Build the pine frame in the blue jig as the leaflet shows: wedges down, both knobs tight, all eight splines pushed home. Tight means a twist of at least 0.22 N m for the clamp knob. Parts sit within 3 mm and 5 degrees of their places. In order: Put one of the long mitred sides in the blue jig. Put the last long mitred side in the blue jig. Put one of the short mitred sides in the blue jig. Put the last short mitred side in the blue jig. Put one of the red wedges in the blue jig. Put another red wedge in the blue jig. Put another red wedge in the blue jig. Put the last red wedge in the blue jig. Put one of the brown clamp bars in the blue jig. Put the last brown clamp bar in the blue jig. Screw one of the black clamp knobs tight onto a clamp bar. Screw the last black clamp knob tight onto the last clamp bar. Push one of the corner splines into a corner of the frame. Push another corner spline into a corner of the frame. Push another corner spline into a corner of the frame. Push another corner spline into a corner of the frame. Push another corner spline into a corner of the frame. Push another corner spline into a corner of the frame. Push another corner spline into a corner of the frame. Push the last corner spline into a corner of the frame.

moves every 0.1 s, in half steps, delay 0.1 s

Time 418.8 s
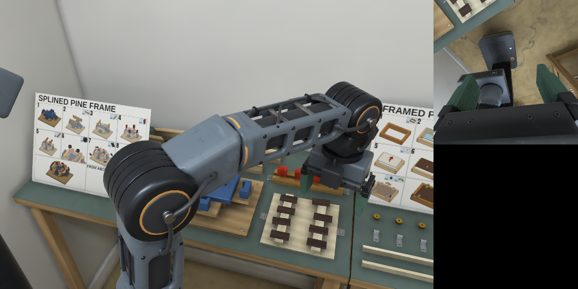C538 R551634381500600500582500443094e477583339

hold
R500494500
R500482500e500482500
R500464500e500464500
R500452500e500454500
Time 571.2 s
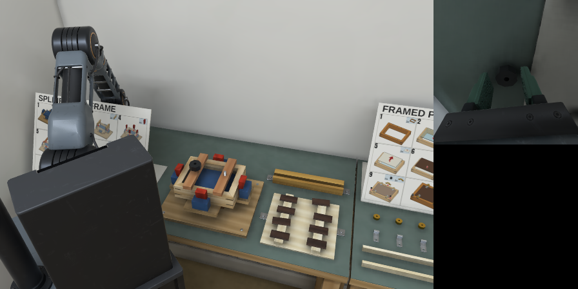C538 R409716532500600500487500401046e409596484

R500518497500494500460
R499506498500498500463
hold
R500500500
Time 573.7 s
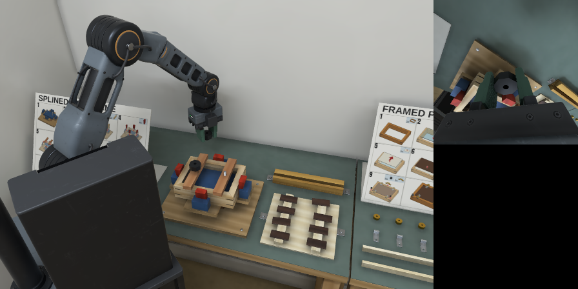C538 R488685498499600500578500562033e441579451

R535470384497422500500
R534478390497422500500
R533486398498424501500
R527500414500432500500
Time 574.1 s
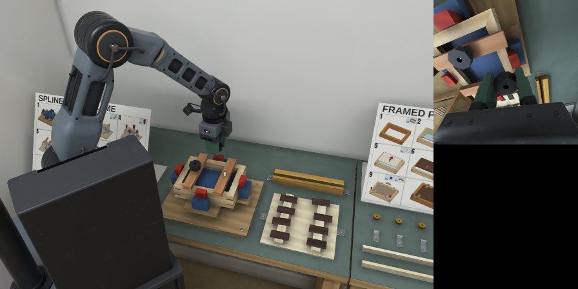C538 R495679474500600500533500594033e440574439

R521512433500442500500
R511522460499458498500
R504524482497474500500
R501516494498488501500
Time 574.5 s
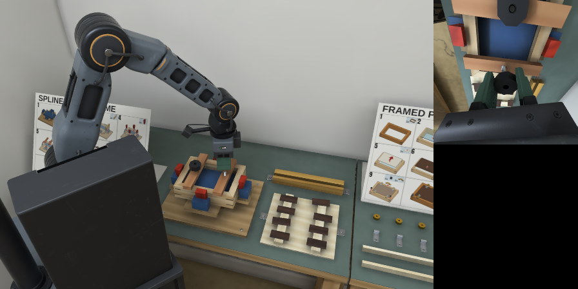C538 R499682462500600500496500600033e442575437

R500506500500496500500
R500500500
hold
R500500500
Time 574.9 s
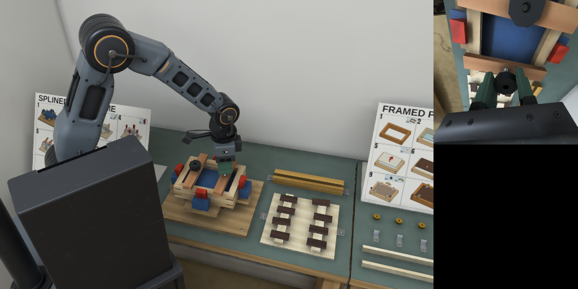C538 R499683461500600499493501600033e443575437

R498508501
R498516501
R498520501
R500520500500506500500
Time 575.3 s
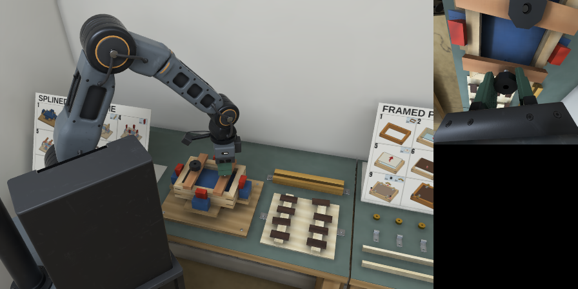C538 R499686461500600499493501600033e444576438

R500512500500532500500
R498504501500564500500
R498504501500592500500
R500504500500608500500
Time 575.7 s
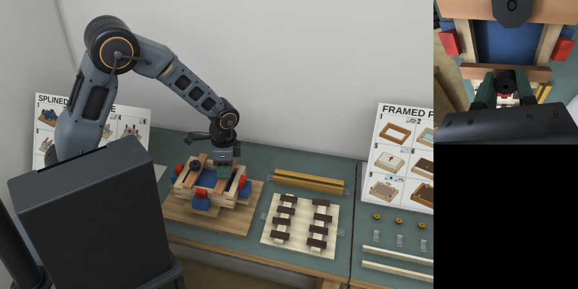C538 R499687462500600499524501597033e445576438

R500504500500614500500
R500504500500616500500
R500504500500616500500
R500504500500616500500
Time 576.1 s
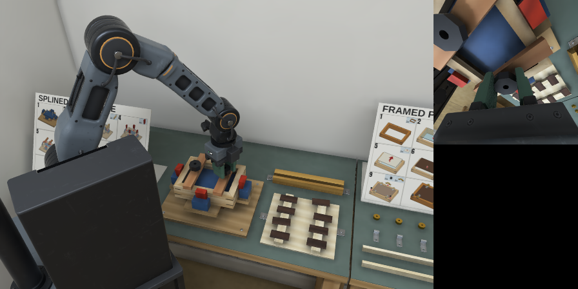C538 R499687462499600500588501548033e445576438

R500504500500616500500
R499504498499616498500
R499504498499616498500
R499504498500614500500
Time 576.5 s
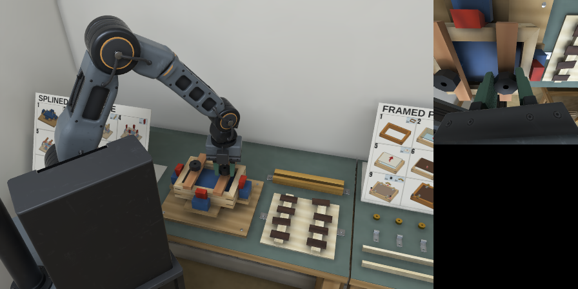C538 R499687462500600500594500467033e445576438

R499502498500614500500
R497502500498616501500
R497502500498616501500
R497502500500616500500
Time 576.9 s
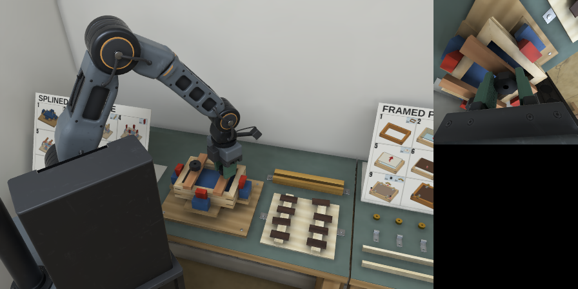C538 R500687462500600500538500408033e445576438

R497502500500616500500
R497502500498616501500
R497502500498614501500
R497502500500614500500
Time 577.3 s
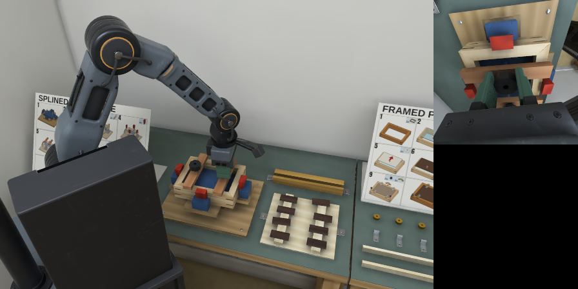C538 R500687461500600500457500410033e445576438

R497502500500616500500
R497502500498616501500
R497502500498616501500
R497500502500616500500
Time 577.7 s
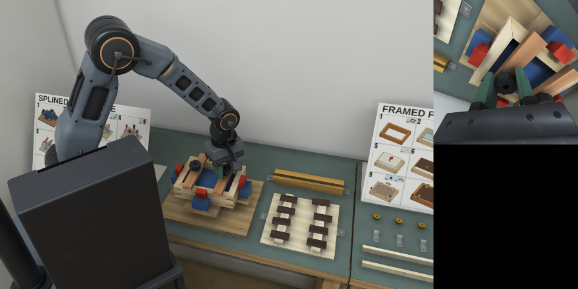C538 R499687461500600500404500472033e445576438

R497500502500614500500
R498500501500612500500
R498500501500606500500
R498500501500592500510
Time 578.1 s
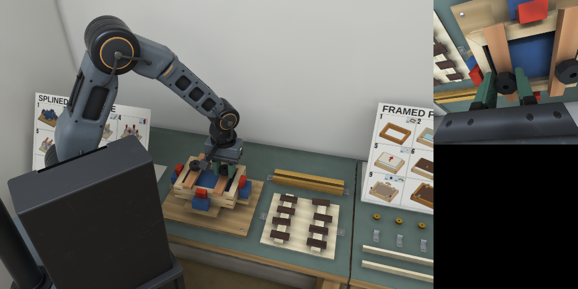C538 R499687461500600499415500552033e445576438

R498500501500556500500
hold
hold
hold
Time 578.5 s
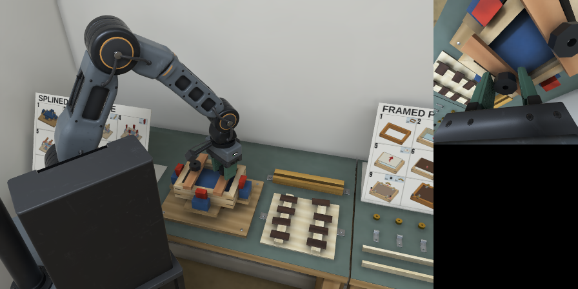C538 R499687461500600499437500578043e445576438

hold
R500500500500466500500
R500498500500430500500
R500498500500402500500
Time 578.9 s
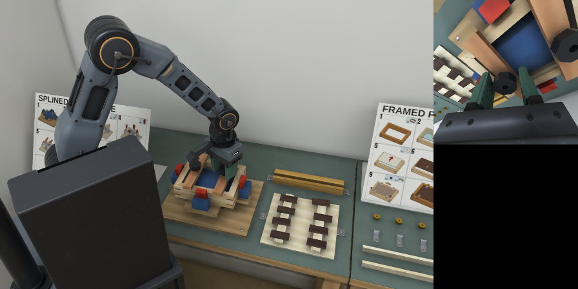C538 R499687461500600499420500560043e445576438

R500500500501388502500
R502500499501382502500
R502500499500380500500
R500500500500380500500
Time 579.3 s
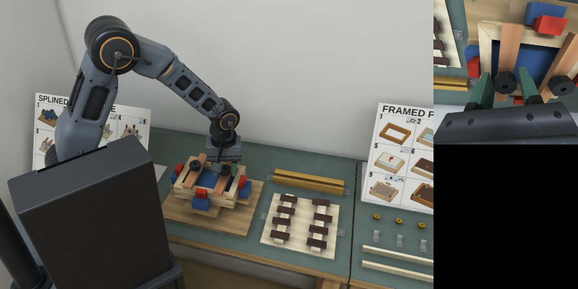C538 R499687461500600500402499479043e445576438

R501500502500380500500
R501500502500382500500
R500500500500382500500
R500500500500380500500
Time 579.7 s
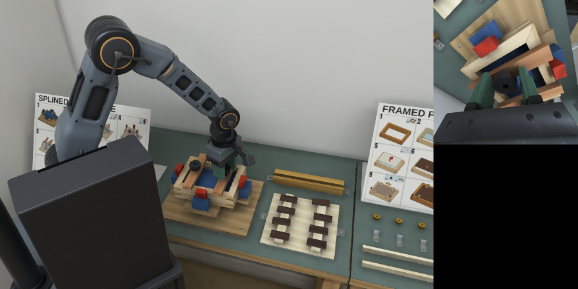C538 R499687461500600499453499412043e445576438

R500500500500380500500
R500500500500380500500
R498500501500380500500
R498500501500380500500
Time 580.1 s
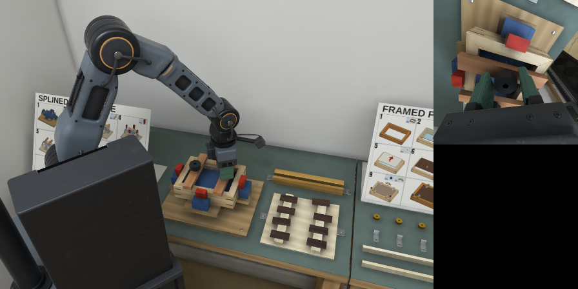C538 R499687461500600500539500408043e445576438

R501500502500380500500
R500500500500380500500
R500500500500382500500
R498500501500382500500
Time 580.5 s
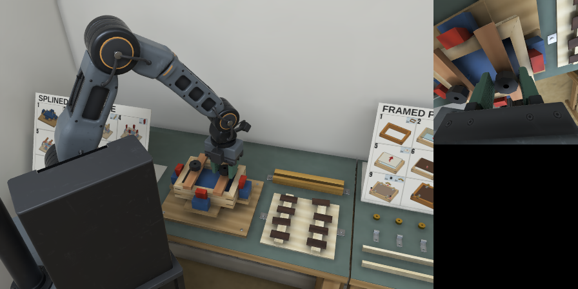C538 R499687462500600500596500471043e445576438

R500500500500380500500
R500500500500380500500
R499500498500380500500
R497500500500380500500
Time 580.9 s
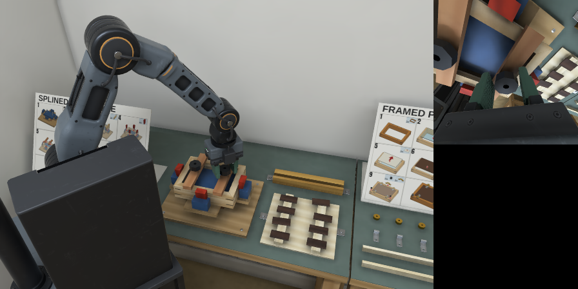C538 R499687462500600500583500555043e445576438

R500500500500382500500
R500500500500390500500
R500500500500406500460
R500500500500442500460
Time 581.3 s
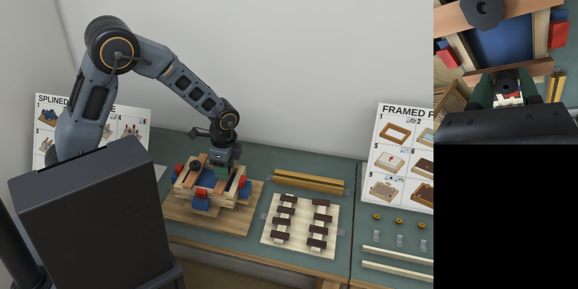C538 R499687462499600500519500598043e445576438

R500500500500478500460
hold
R500500500500502500460
hold
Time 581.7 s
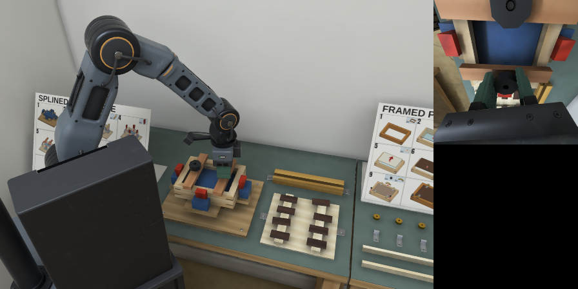C538 R499687461499600500510500600033e445576438

R500500500500506500500
R500500500500534500500
R500500500500568500500
R500500500500594500500
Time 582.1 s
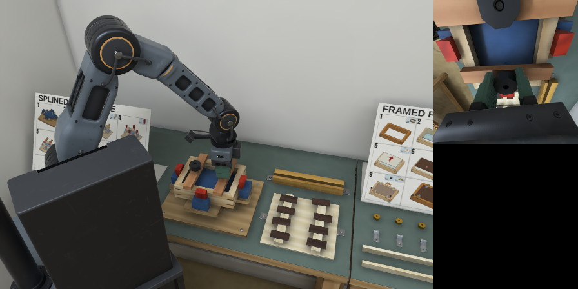C538 R499687462499600500534500594033e445576438

R500500500500610500500
R500500500500618500500
R500500500500620500500
R500500500500620500500
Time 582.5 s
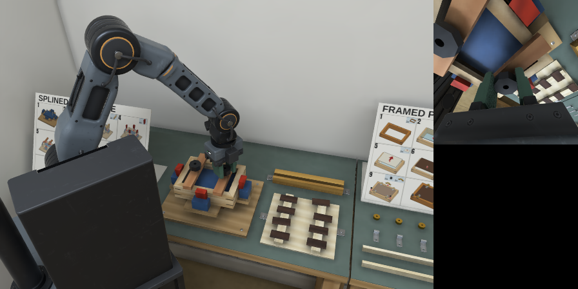C538 R499687462500600500593500537033e445576438

R499500498498620501500
R499500498498620501500
R499500498500620500500
R499500498498620501500
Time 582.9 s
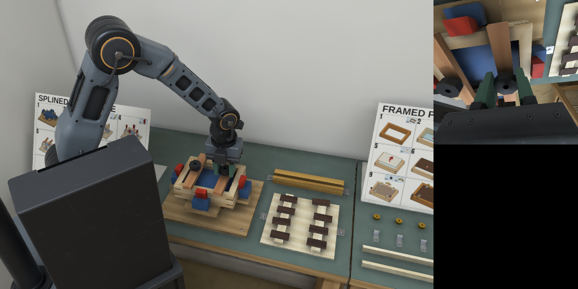C538 R499687462500600500588500452033e445576438

R499500498498620501500
R499500498500620500500
R497500500500620500500
R497500500498620501500
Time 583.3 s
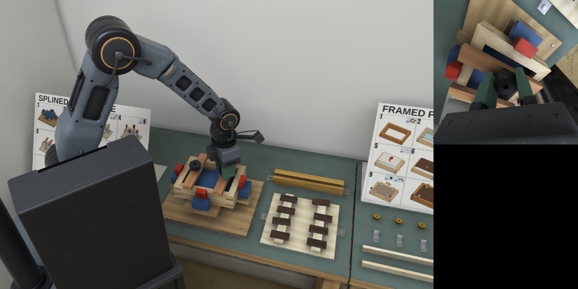C538 R500687462500600500519500402033e445576438

R497500500498620501500
R497500500500620500500
R497500500500620500500
R497500500498620501500
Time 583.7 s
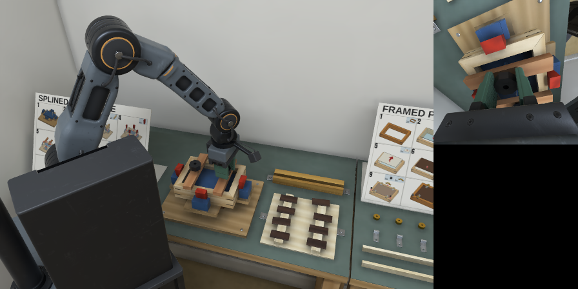C538 R500688461500600500436500423033e445576438

R497500500500620500500
R496500501500620500500
R497500502500620500500
R497500502500618500500
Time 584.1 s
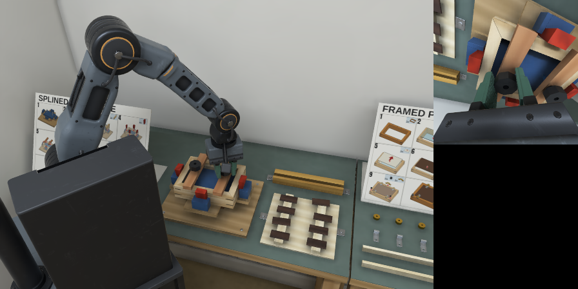C538 R499688461500600499400500500033e445576438

R498500501500618500500
R498500501500610500500
R498500501500594500510
R498500501500558500500
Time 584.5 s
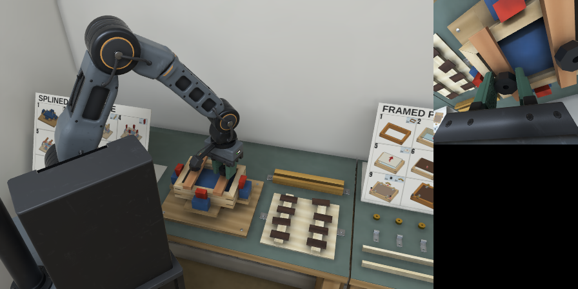C538 R499688461500600500429500571033e445576438

hold
hold
hold
hold
hold
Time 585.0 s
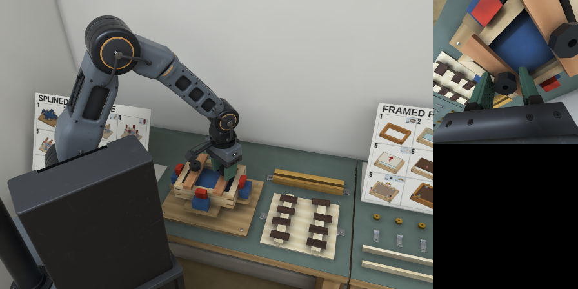C538 R499688461500600500436500577043e445576438

hold
R500500500500466500500
R500500500500430500500
R500500500500404500500
R500500500500388500500
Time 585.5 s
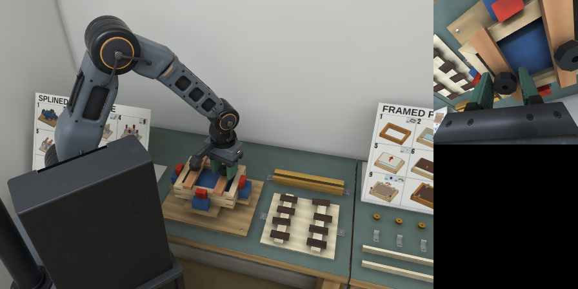C538 R499688461500600499410500543043e445576438

R502500499500382500500
R503500500500380500500
R501500502500380500500
R500500500500380500500
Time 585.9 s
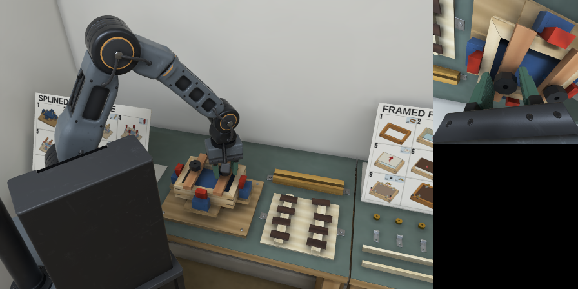C538 R499688461500600500409500458043e445576438

R500498500498380501500
R500498500498382501500
R500500500501382502500
R500502500501380502500
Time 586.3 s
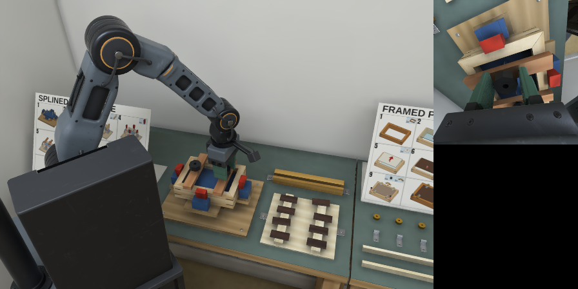C538 R499687461500600499474499404043e445576438

R500500500500380500500
R500500503500380500500
R498500501500380500500
R500500500500380500500
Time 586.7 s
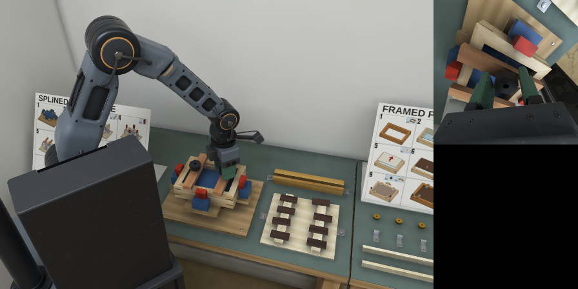C538 R499688462500600500558500418043e445576438

R500500500500380500500
R498500501500380500500
R498500501500382500500
R500500500500382500500
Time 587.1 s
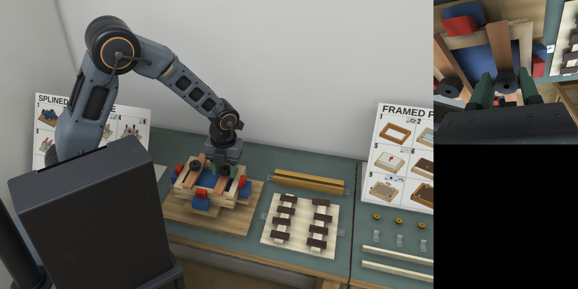C538 R499688462500600500600500492043e445576438

R500500500500380500500
R500500500500380500500
R499500498500380500500
R499498498500382500500
